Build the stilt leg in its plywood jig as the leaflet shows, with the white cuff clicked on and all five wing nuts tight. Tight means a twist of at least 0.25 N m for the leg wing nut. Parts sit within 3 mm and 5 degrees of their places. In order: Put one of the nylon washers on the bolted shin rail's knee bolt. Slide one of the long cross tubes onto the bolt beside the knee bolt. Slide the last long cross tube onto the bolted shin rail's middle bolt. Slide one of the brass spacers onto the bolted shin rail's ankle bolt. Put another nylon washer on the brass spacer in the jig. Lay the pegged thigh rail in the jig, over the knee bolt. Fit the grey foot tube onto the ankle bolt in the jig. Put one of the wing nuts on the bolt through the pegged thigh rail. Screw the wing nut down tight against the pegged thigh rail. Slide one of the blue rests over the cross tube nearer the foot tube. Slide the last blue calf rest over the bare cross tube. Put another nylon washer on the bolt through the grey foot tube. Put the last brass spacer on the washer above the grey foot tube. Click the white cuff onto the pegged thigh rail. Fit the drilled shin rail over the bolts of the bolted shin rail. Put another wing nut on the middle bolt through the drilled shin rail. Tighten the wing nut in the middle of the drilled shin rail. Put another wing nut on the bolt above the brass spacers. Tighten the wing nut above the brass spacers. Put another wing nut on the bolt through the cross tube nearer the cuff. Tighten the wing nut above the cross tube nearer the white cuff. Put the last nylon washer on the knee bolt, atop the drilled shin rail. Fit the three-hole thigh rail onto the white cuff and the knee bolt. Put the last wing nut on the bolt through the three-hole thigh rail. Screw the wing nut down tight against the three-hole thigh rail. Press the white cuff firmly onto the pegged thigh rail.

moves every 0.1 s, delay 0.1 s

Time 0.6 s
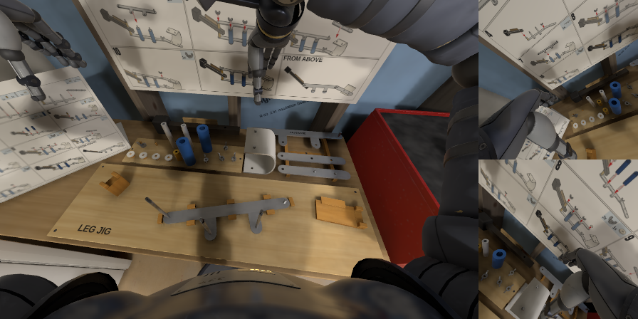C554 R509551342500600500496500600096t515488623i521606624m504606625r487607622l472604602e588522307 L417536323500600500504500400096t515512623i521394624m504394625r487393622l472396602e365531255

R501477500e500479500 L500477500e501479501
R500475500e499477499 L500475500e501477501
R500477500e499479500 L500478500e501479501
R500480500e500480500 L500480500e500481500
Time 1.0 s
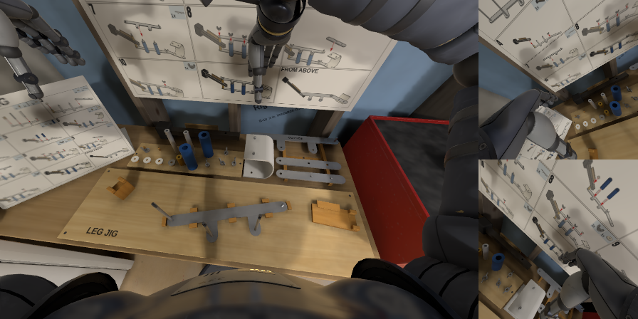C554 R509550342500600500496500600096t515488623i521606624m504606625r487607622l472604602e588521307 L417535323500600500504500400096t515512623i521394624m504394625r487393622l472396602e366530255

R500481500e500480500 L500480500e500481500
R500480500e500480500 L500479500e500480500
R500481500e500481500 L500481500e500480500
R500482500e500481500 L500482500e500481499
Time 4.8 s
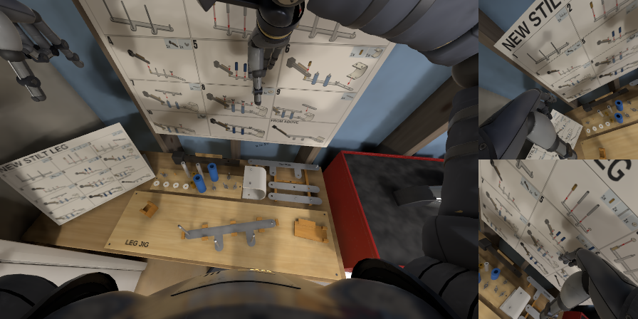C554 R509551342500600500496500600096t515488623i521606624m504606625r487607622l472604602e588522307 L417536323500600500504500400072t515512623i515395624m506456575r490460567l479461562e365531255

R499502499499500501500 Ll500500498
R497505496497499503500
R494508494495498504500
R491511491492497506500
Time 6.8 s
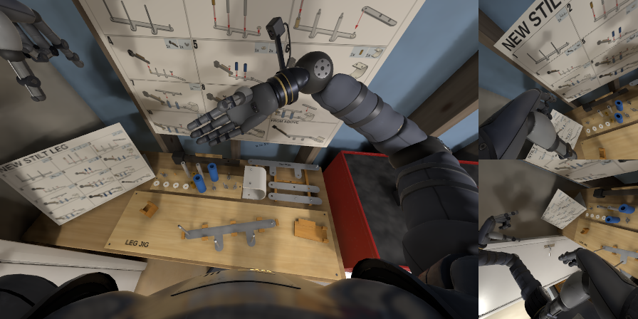C554 R485544305434474429438572532096t515488623i521606624m504606625r487607622l472604602e600572304 L417536323500600500504500400072t515512623i515394624m507456575r490460566l478461559e365531255

R523476526457510522500e513535472
R529483535456510521500e513535469
R535492542455511520500e512533466
R539503547454511519500e512531464
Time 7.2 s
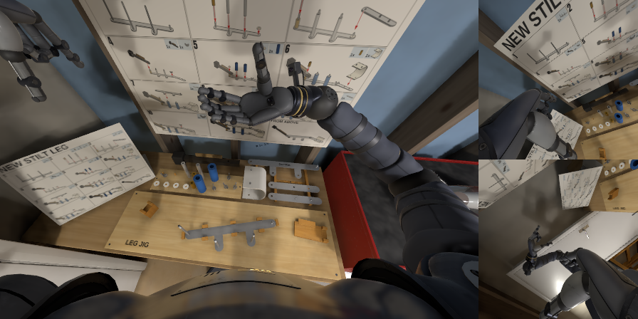C554 R497532319444421475419558499096t515488623i521606624m504606625r487607622l472604602e605587292 L417536323500600500504500400072t515512623i515394624m507456575r490460566l478461559e365531255

R542516549453511518500e512527462
R544528548453511517500e511524460
R545540545453511515500e511520459
R545551539453510514500e511516458
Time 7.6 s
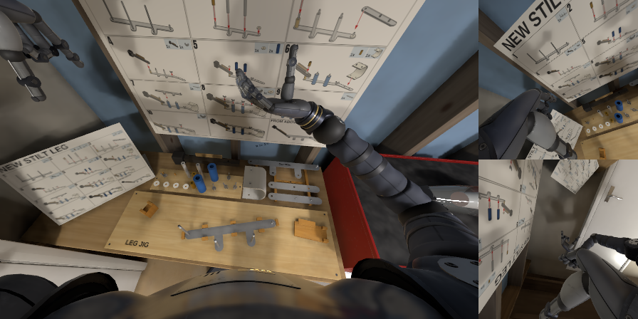C554 R516540342467416543406528483096t515488623i521606624m504606625r487607622l472604602e610598276 L417536323500600500504500400072t515512623i515394624m507456575r490460566l478461559e365531255

R543560531453510513500e510512458
R541567522454510512500e510508459
R538572512455509512500
R537574503455508512500
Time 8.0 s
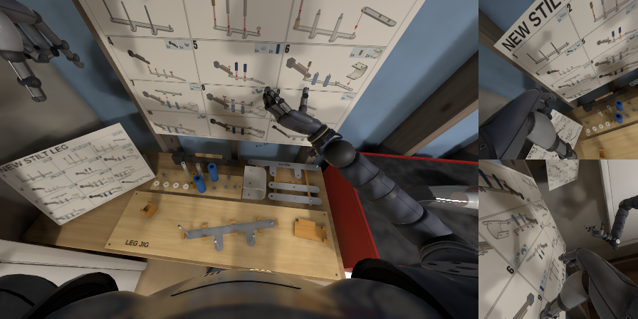C554 R535569356489460591401499488096t515488623i521606624m504606625r487607622l472604602e615603258 L417536323500600500504500400072t515512623i515394624m507456575r490460566l478461559e365531255

R540572497453509513500e510497464
R545564492452512515500
R547552488454514517500
R546539485458516519500e506493477
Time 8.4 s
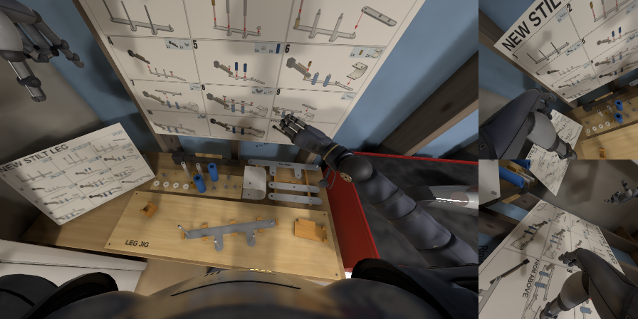C554 R554601354505528596404476512096t515488623i521606624m504606625r487607622l472604602e620601243 L417536323500600500504500400072t515512623i515394624m507456575r490460566l478461559e365531255

R542528482462517519500e504495480
R537521478465517517500e504494483
R532516475468516516500e504493485
R527512473471515515500e504493487
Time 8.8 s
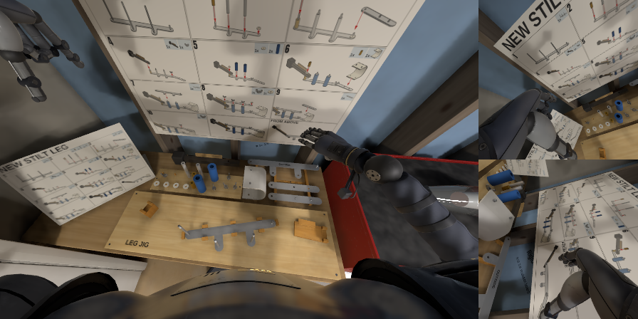C554 R572615344509576564419468549096t515488623i521606624m504606625r487607622l472604602e623598234 L417536323500600500504500400072t515512623i515394624m507456575r490460566l478461559e365531255

R522508472474514513500
R518504473476513511500
R515502475479512510500
R513500477481511508500
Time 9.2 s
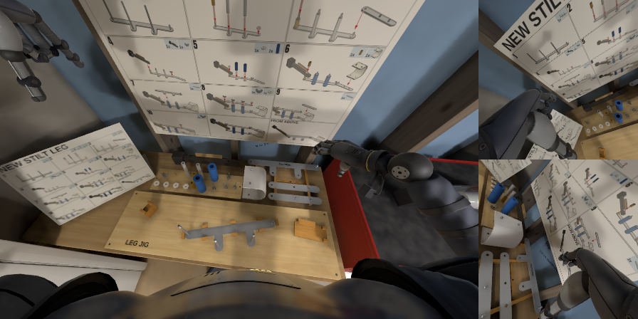C554 R580619331502596530437478574096t515488623i521606624m504606625r487607622l472604602e625594229 L417536323500600500504500400072t515512623i515394624m507456575r490460566l478461559e365531255

R511499479484510507500
R508498482486508506500
R506498484488507504500
R505498488491505503500
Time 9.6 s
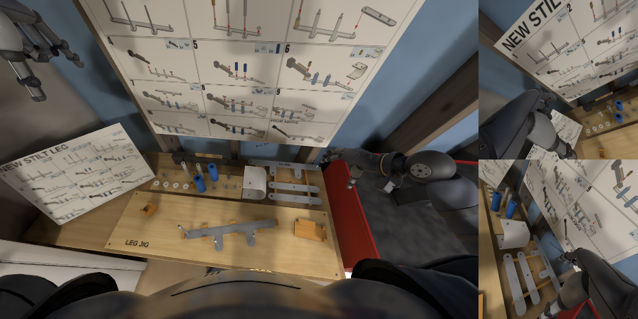C554 R584619321494600507450491586096t515488623i521606624m504606625r487607622l472604602e626591225 L417536323500600500504500400072t515512623i515394624m507456575r490460566l478461559e365531255

R503499491493503502500
R502498495496502502500
R501499498
R500500499
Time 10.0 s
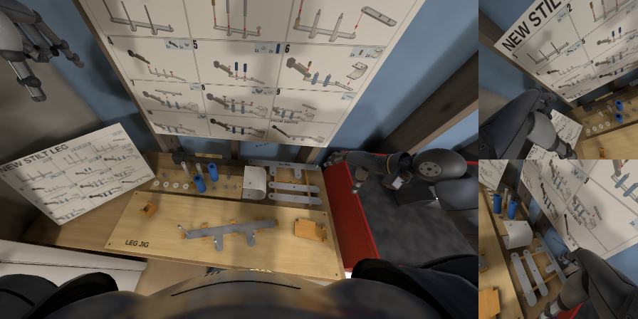C554 R585618317490600499454496589096t515488623i521606624m504606625r487607622l472604602e626590224 L417536323500600500504500400072t515512623i515394624m507456575r490460566l478461559e365531255

hold
hold
L501510500500502499500t500495501i500504501
L503521500500504499500t500488502i500511502
L504532499500507498500t500487501i500512501
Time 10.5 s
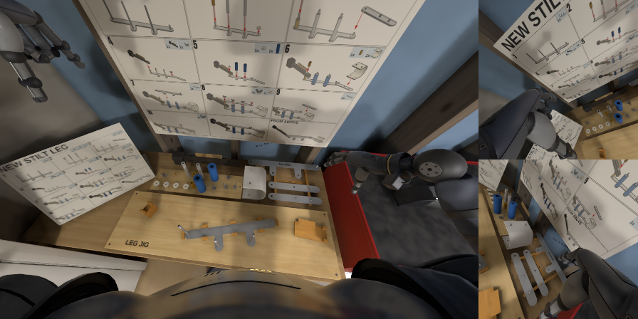C554 R585618317490600499454496589096t515488623i521606624m504606625r487607622l472604602e626590224 L418538323500600500503500400070t515511623i515396624m507456575r490460566l478461559e365532254

L505539499501509497500t500488500i500513500
L505545499501512496500t500490500i500511500
L506548499500514495500t500488500i500512500
L507550499500515494500t500487500i500512500
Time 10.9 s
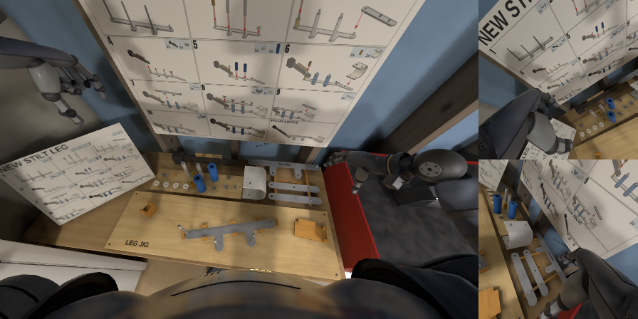C554 R585618317490600499454496589096t515488623i521606624m504606625r487607622l472604602e626590224 L420554323504600500489501401045t515495625i515413625m507456575r490460566l478461559e362540248

L507550500500515494500t500490500i500510500
L507550500499516494500t500493500i500505500
L507550500499516495500t500499500i500503500
L507550500499516495500t500498500
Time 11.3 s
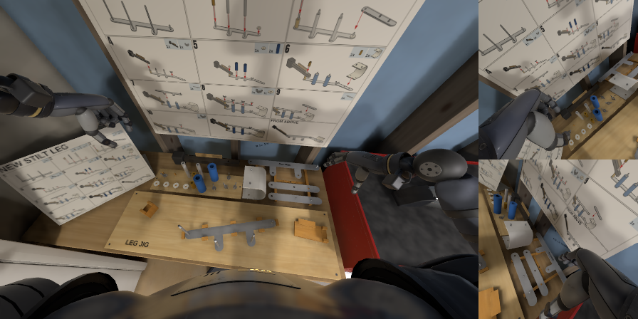C554 R585618317490600499454496589096t515488623i521606624m504606625r487607622l472604602e626590224 L424576322512599497466501406026t515482625i515425625m507456575r490460566l478461559e360548240

L507550500498516495500t500496499i500506499m500500499
L507550500498515495500t500498500i499500500
L507549500498513495500
L506546500499511496500i500498500e500503513
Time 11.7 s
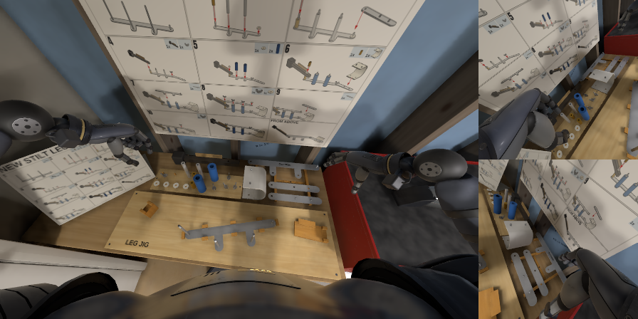C554 R585618317490600499454496589096t515488623i521606624m504606625r487607622l472604602e626590224 L427598322518598490445502416021t515479624i515429625m507456574r490460566l478461559e360550241

L505540500499510497500e501502515
L504531500499507498500e501503513
L504522500499504499500e501503510
L502511500500502499500
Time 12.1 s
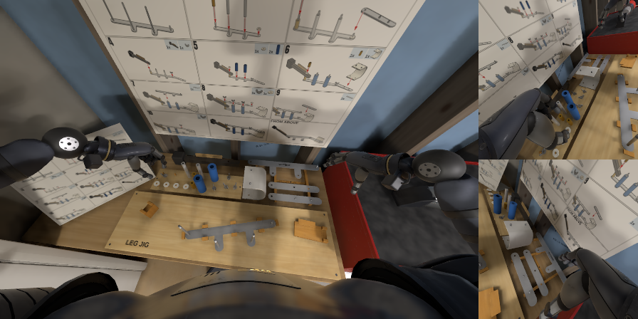C554 R585618317490600499454496589096t515488623i521606624m504606625r487607622l472604602e626590224 L429616322521597485434503425023t515480625i515427625m507456574r490460566l478461559e361552247

hold
L500500499
hold
hold
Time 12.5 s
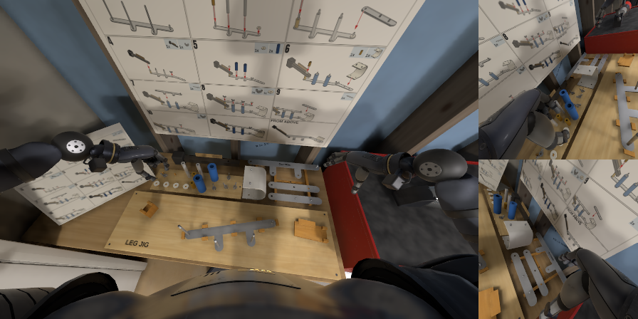C554 R585618317490600499454496589096t515488623i521606624m504606625r487607622l472604602e626590224 L430618322522596485432503426023t515480625i515427625m507456574r490460566l478461559e361552248

B500500495
B500500487
B500500476
R501500499 B500500467
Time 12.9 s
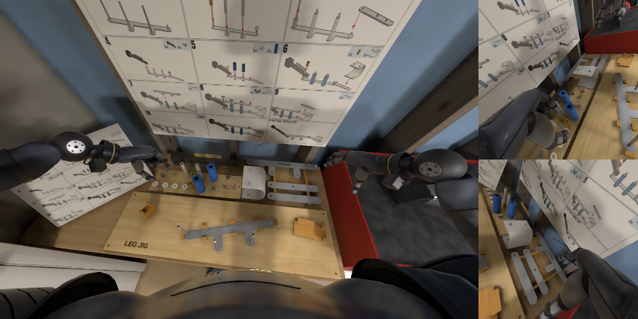C554 R585618317491600499454496589096t515488623i521606624m504606625r487607622l472604602e626590224 L430618322522596485432504426023t515480625i515427625m507456574r490460566l478461559e361552248

B500500458
B500500450
R501500500499501500500 L501500501 B500500443
B500500437
